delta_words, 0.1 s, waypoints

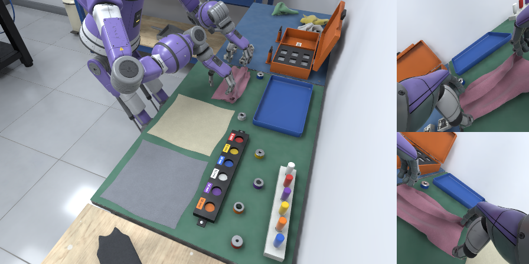R 88 674 882, 1 100 -1, 92 -2 -39, 55, tips 15 12 124, 21 82 126, 4 81 125, -13 82 122. L 172 674 1060, 1 100 -1, -92 1 39, 55, tips 15 -12 124, 21 -82 125, 4 -82 125, -13 -83 122. Base. Camera 731, 0 73 68, 100 0 0

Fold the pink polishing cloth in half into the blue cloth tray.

R left 8 up 1 away 3 tipleft 1 open 1t500499500i500501500m500500500r500501500 L left 6 away 4 tipaway 0 open 1t500501500i500499500m500500500r500499500 B500500500
